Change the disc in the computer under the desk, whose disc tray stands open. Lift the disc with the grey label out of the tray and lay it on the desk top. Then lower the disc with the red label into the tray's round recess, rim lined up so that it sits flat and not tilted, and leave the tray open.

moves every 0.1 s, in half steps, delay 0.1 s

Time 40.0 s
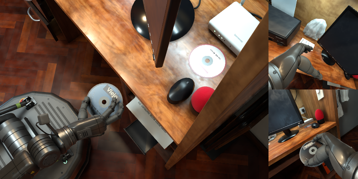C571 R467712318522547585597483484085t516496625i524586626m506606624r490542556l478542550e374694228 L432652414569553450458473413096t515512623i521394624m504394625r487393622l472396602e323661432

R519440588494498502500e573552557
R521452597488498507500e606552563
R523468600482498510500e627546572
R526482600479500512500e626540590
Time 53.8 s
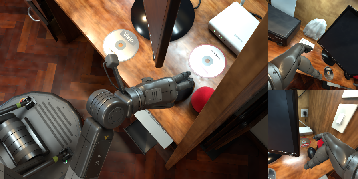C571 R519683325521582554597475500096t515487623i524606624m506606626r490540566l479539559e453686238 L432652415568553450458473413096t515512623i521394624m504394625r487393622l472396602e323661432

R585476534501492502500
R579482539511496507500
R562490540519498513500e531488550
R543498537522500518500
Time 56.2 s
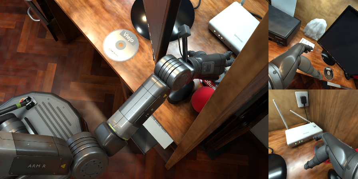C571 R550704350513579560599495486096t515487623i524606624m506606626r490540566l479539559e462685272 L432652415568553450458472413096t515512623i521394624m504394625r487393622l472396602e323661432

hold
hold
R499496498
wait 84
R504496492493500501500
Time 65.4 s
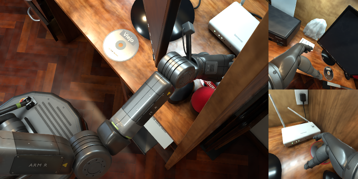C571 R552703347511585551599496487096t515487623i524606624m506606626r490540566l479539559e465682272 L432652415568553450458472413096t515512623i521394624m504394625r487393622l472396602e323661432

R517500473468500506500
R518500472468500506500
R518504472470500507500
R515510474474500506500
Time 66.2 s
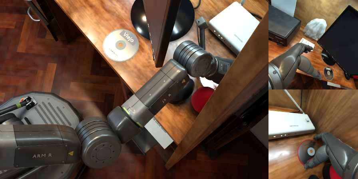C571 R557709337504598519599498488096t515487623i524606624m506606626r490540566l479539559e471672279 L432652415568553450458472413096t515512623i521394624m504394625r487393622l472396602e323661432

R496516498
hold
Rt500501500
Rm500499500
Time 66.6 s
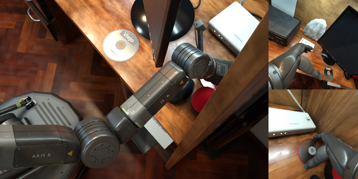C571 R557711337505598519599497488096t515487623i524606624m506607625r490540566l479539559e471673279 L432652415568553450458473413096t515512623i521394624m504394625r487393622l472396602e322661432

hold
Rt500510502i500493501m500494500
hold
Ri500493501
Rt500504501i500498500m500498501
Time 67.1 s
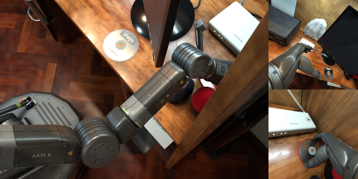C571 R557711337505598519599497488096t515492624i524600625m506606624r490540566l479539559e471673279 L432652415568553450458472413096t515512623i521394624m504394625r487393622l472396602e323661432

Rt500508501m500495501r500500499
Rt500510502i500498501r500500497l500501498
Rm500494501l501500497
Rt500511502m500493501r500500497l501500497
Rr500500497l501500498
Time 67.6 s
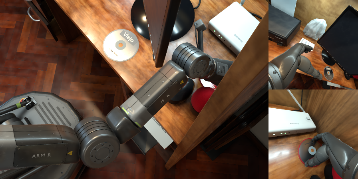C571 R557711337505598519599498488091t515495624i524596626m507606625r490540563l479539557e471673279 L432652415568553450458472413096t515512623i521394624m504394625r487393622l472396602e323661432

Rt500509501m500493501l500501498
hold
Rt500511501i500499500m500492501r500501498l500501498
R496506501504500499500t500513502i500498500m500491501r500501498l500501498
R494506505507500499500
R491508508513500500500t500513502r500501498l500501498e494510484
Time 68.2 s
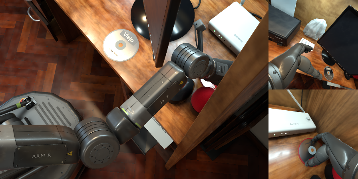C571 R557711338505598520599497488090t515496624i523594627m507607624r490541559l478541554e470674279 L432652415568553450458472413096t515512623i521394624m504394625r487393622l472396602e323661432

R487510513517500499500
R486510514519500498500t500513501i500499500m500489501r500501498
R484512518520498496500
R483512520522500495500
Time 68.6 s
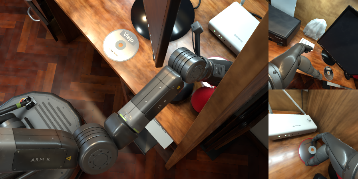C571 R555710340506595531599497488088t515497625i523593627m507608624r490542557l478542552e469676276 L432652415568553450458472413096t515512623i521394624m504394625r487393622l472396602e323661432

R481514521523500496500m499488502r500501499l500500499
R481516521523500496500
R481516521523500496500
R481518521522500495500
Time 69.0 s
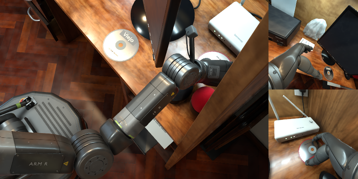C571 R553710344509589545599496488087t515498625i523593627m507609624r490543556l478542551e466680273 L432652415568553450458473413096t515512623i521394624m504394625r487393622l472396602e323661432

R483518520520500496500
R483518517519500498500
R484518516516500497500
R487518513512500498500
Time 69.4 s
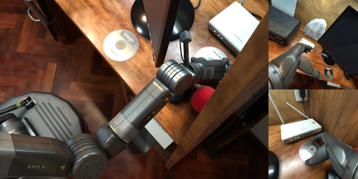C571 R550710348511581557599495487087t517499625i523593627m507609624r490543556l478542551e463684271 L432652415568553450458473413096t515512623i521394624m504394625r487393622l472396602e323661432

R491518508507500499500
R492516506
hold
hold
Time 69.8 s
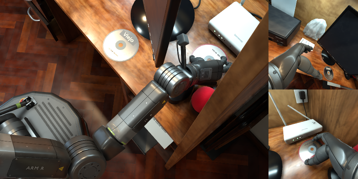C571 R549710349512578561599495487087t518499625i523593627m507609624r490543556l478542551e461686270 L432652415568553450458473413096t515512623i521394624m504394625r487393622l472396602e323661432

hold
R497508503
R500502503
R501494502
R503486500
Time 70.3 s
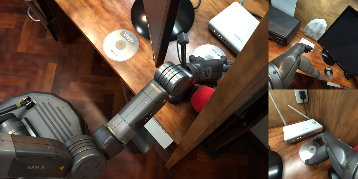C571 R550710350512578561599495487087t517499625i523593627m507609624r490543556l478542551e461686271 L432652415568553450458472413096t515512623i521394624m504394625r487393622l472396602e323661432

R503476500501498502500
R501468502503496503500
R500464503504496505500
R501464504506496508500
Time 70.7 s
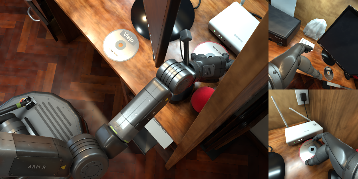C571 R550706350510578562599497489087t516499625i523593627m506609624r490543556l478542551e463685271 L432652415568553450458472413096t515512623i521394624m504394625r487393622l472396602e323661432

R499466506506494508500
R499468506506494508500
R500478503
hold
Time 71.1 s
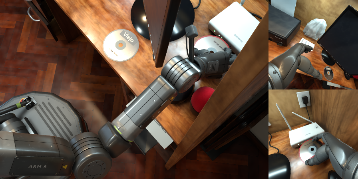C571 R550700351503576565600502492087t516499625i523593627m506609624r490543556l478542551e465682271 L432652415568553450458472413096t515512623i521394624m504394625r487393622l472396602e323661432

R499496498501500502500
R497498500
R497498500500500500500
R499490498502500499500
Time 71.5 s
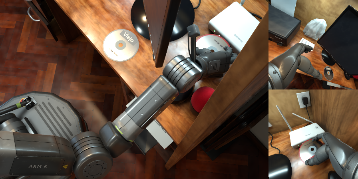C571 R550699351503576565600503492087t516499625i523593627m506609624r490543556l478542551e466681272 L432652415568553450458472413096t515512623i521394624m504394625r487393622l472396602e323661432

R501476494504500499500
R501462489507500499500
R499454483509500498500
R495452478509500495500
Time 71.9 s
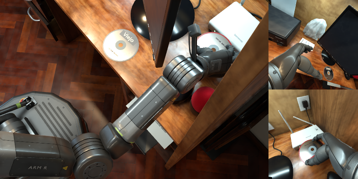C571 R550694350503573568600503492087t516499625i523593627m506609624r490543556l478542551e466681271 L432652415568553450458472413096t515512623i521394624m504394625r487393622l472396602e322661432

R490448475511500491500e499500464
R484446469510498487500
R477448459506498482500
R467456454501500479500
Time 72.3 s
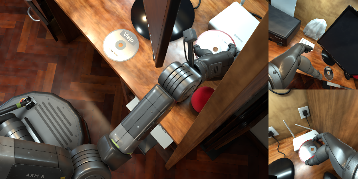C571 R548684345508569572600496493087t516499625i523593627m506609624r490543556l478542551e465681264 L432652415568553450458472413096t515512623i521394624m504394625r487393622l472396602e322661432

R459462454492504478500
R455470455486508480500
R454476457482510484500
R451484457481512487500
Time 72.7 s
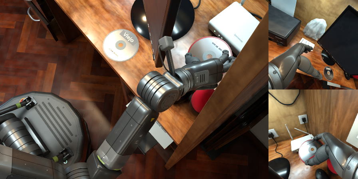C571 R541677336520571568598482490087t516499625i523593627m506609624r490543556l478542551e461684253 L432652415568553450458472413096t515512623i521394624m504394625r487393622l472396602e322661432

R448488452480514488500
R442496449481512490500
R438502444484510493500
R433510441490508498500e463504440
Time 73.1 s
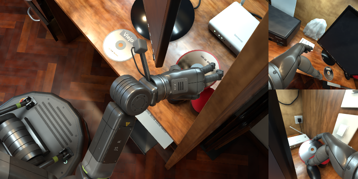C571 R531676326532577556595472485087t516499625i523593627m506609624r490543556l478542551e457685245 L432652415568553450458472413096t515512623i521394624m504394625r487393622l472396602e323661432

R433518438497506503500e454504432
R432526440501504504500e444506429
R432534440504502507500
R432540440506500508500
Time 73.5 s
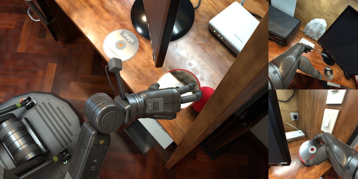C571 R517680314534578553594472481087t516499625i523593627m506609624r490543556l478542551e447686232 L432652415568553450458472413096t515512623i521394624m504394625r487393622l472396602e323661432

R432546440508498509500
R430554441506498508500
R431560445506498508500
R434566448505498506500e381498453
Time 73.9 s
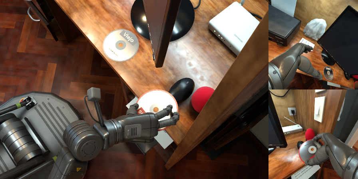C571 R503690302529577557596478481087t516499625i523593627m506609624r490543556l478542551e429688219 L432652414568553450458473413096t515512623i521394624m504394625r487393622l472396602e323661432

R435572450504500505500e380490462
R440582453502500506500
R444590461502500506500
R453596471501500507500
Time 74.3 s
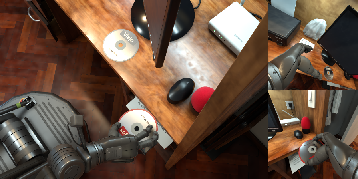C571 R491705292526576559597483481087t516499625i523593627m506609624r490543556l478542551e405687211 L432652414568553450458473413096t515512623i521394624m504394625r487393622l472396602e323661432

R459604479499500508500
R470608489498500510500
R478614495495500512500
R484612503495502512500e489524527
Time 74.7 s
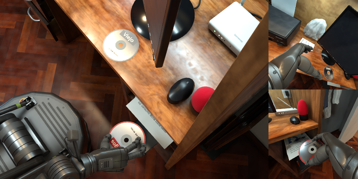C571 R483726289521578559597488481087t516499625i523593627m506609624r490543556l478542551e389688213 L432652414568553450458473413096t515512623i521394624m504394625r487393622l472396602e323661432

R489612506495502512500
R492614509495502512500
R493612511495500512500
R499610514495502512500
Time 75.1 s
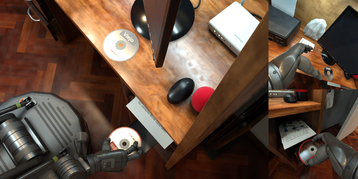C571 R480749290515582556598496480087t516499625i523593627m506609624r490543556l478542551e388693220 L432652414568553450458473413096t515512623i521394624m504394625r487393622l472396602e323661432

R507610518493502511500
R516600526495500509500
R527588532496500508500
R534574534
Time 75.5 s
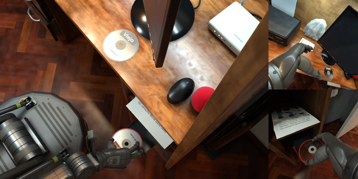C571 R481771294509584553598502480087t516499625i523593627m506609624r490543556l478542551e392700229 L432652415568553450458473413096t515512623i521394624m504394625r487393622l472396602e323661432

R537558535497502503500
R536542528
R533530527498500501500e541512534
R524520519
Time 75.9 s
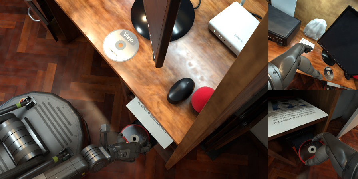C571 R488782300508585552598504479087t516499625i523593627m506609624r490543556l478542551e401706240 L432652415568553450458473413096t515512623i521394624m504394625r487393622l472396602e323661432

hold
hold
hold
hold
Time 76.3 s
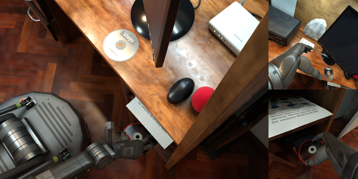C571 R491784302508585552598504480087t516499625i523593627m506609624r490543556l478542551e405707243 L432652415568553450458473413096t515512623i521394624m504394625r487393622l472396602e323661432

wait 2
R503500500
hold
R501500502
R500500500
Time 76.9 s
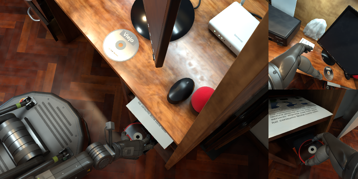C571 R491784302508585552598504479087t516499625i523593627m506609624r490543556l478542551e405707243 L432652415568553450458473413096t515512623i521394624m504394625r487393622l472396602e323661432

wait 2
R508504506
R517508514
R524512519
R524514516
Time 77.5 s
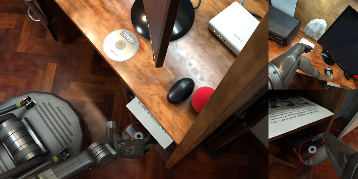C571 R493785304508585552598504479087t516499625i523593627m506609624r490543556l478542551e408708246 L432652415568553450458473413096t515512623i521394624m504394625r487393622l472396602e323661432

R525514518
R527512520
R525512521
R522510518502500499500
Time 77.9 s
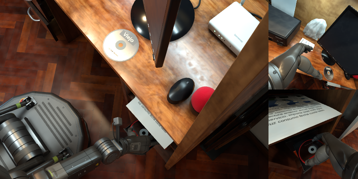C571 R498788307508585552598504480087t516499625i523593627m506609624r490543556l478542551e412709250 L432652415568553450458473413096t515512623i521394624m504394625r487393622l472396602e323661432

R516510513503500497500
R511508507503500495500
R504506502505500493500
R500504500505500493500
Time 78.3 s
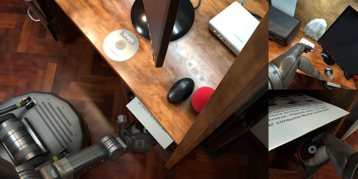C571 R501790310509584553598502480087t516499625i523593627m506609624r490543556l478542551e416709255 L432652415568553450458472413096t515512623i521394624m504394625r487393622l472396602e323661432

R499504498506502495500
R499504498505502496500
R499504498503500495500
R499502498503500495500
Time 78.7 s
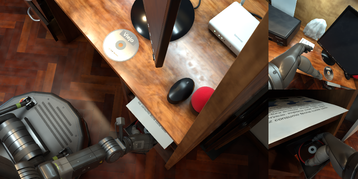C571 R501791310513582556598499479087t515498625i523593627m506609625r490543556l478542551e414710257 L432652415568553450458472413096t515512623i521394624m504394625r487393622l472396602e323661432

R499504498503500495500
R499504498505500496500
R497504500505500496500
R499502498503500497500
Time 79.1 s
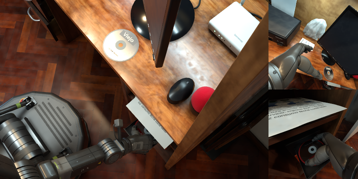C571 R501792310515580558598496479087t515498625i523593627m506609625r490543556l478542551e414710258 L432652415568553450458472413096t515512623i521394624m504394625r487393622l472396602e323661432

R499500498500500497500
hold
hold
R500500500
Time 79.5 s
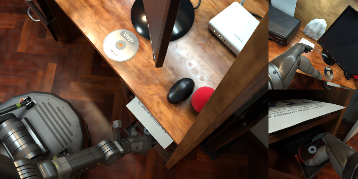C571 R501792310517579559598495479087t515498625i523593627m506609625r490543556l478542551e413710258 L432652415568553450458472413096t515512623i521394624m504394625r487393622l472396602e323661432

hold
hold
R502498499t500510501i500501500m500488501
R504496499t500503501i500505500m500491501r500500503l501498502
R504494499t500495500i500509499m500494501r500497506l500499504
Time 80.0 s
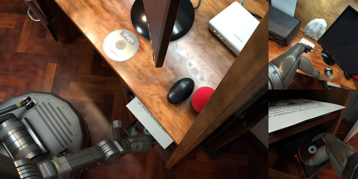C571 R501792310517579559598495479087t515498625i523593627m506609625r490543556l478542551e413710258 L432652415568553450458472413096t515512623i521394624m504394625r487393622l472396602e323661432

R504492499t500492499i500509498m500496501r500498505l501498505
R499484496t500493499
R495474494i500504499m501501500r500500502l500500502
R483470488t500497499i500504499m500503500r500500502l500500502
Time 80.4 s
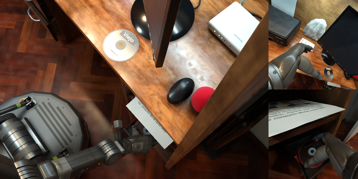C571 R502791310517579559598495479096t515491624i524602625m506604625r490541562l479539556e413710257 L432652415568553450458472413096t515512623i521394624m504394625r487393622l472396602e323661432

R472472482r500500502
R461478472r500500502
R455480465r500500502l500500502
R447482458
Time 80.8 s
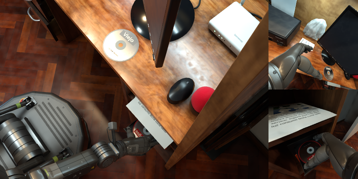C571 R496785306517579559598495479096t515488623i524606624m506606626r490541564l478539558e406709250 L432652415568553450458472413096t515512623i521394624m504394625r487393622l472396602e323661432

R443482453
R443480453l501500501
R445474455
R447470458
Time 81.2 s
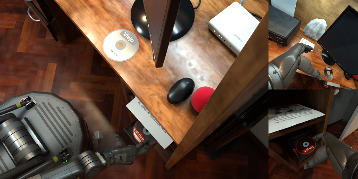C571 R484781296517579559598495479096t515488623i524606624m506607626r490541566l479539560e392705239 L432652415568553450458473413096t515512623i521394624m504394625r487393622l472396602e323661432

R455468465
R463470468
R470474476
R483484486
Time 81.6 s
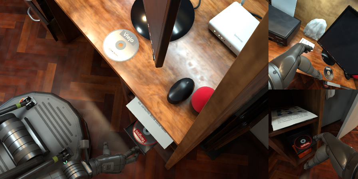C571 R476775290517579559598495479096t515488623i524606624m506607626r490541566l479539560e385701233 L432652415568553450458473413096t515512623i521394624m504394625r487393622l472396602e323661432

hold
hold
hold
hold
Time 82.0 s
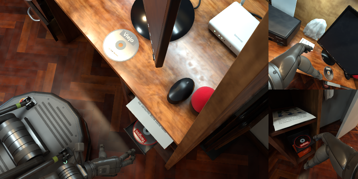C571 R473773288517579559598495479096t515488623i524606624m506607626r490541566l479539560e382699231 L432652415568553450458473413096t515512623i521394624m504394625r487393622l472396602e323661432

hold
hold
hold
hold
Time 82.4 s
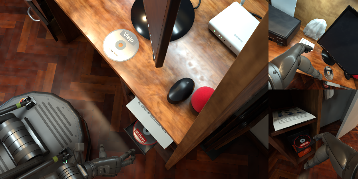C571 R474773288517579559598495479096t515488623i524606624m506607626r490541566l479539560e383699231 L432652414568553450458473413096t515512623i521394624m504394625r487393622l472396602e323661432

hold
hold
hold
hold
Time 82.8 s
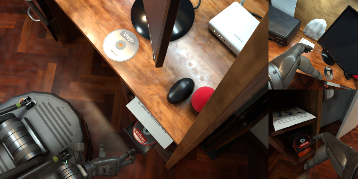C571 R474773288517579559598495479096t515488623i524606624m506607626r490541566l479539560e383699231 L432652414568553450458473413096t515512623i521394624m504394625r487393622l472396602e323661432

done
